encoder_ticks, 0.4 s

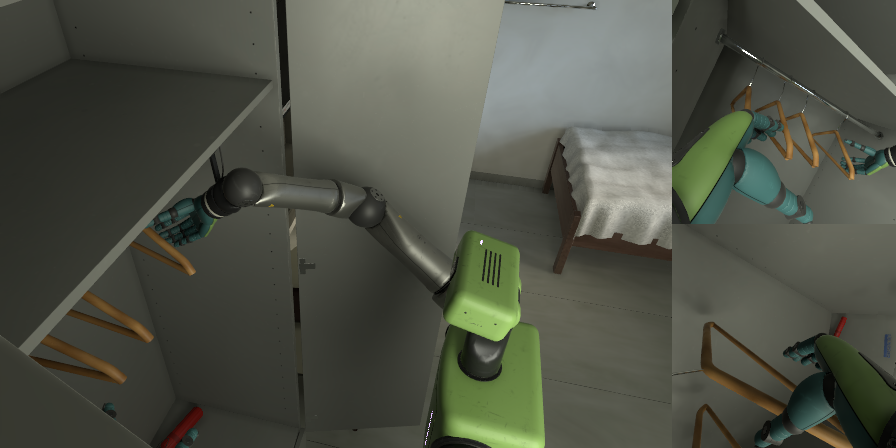R joints 122 15 -85 60 -105 79 -17, 721 -44 1470, 78 57 -25, 28 -68 -68, 96, tips 16 -12 123, 21 102 125, 4 106 125, -12 107 122, -28 102 104. L joints 50 58 10 104 -83 60 -127, 497 339 1459, 34 -92 -18, -87 -23 -43, 96, tips 15 12 123, 21 -106 124, 4 -106 125, -13 -107 122, -28 -104 102. Camera 156 638 2094, 21 -77 -60, -96 -27 1
3441,2219,1086,2734,854,2945,1852,96,16,-12,123,21,102,125,4,106,125,-12,107,122,-28,102,104,2620,2704,2163,3237,1098,2736,606,96,15,12,123,21,-106,124,4,-106,125,-13,-107,122,-28,-104,102

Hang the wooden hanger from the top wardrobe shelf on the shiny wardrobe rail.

3447,2248,1089,2796,854,2962,1883,96,16,-12,124,21,106,123,4,106,125,-12,107,122,-28,104,102,2620,2704,2163,3237,1098,2736,606,96,15,12,123,21,-106,124,4,-106,125,-13,-107,122,-28,-104,102
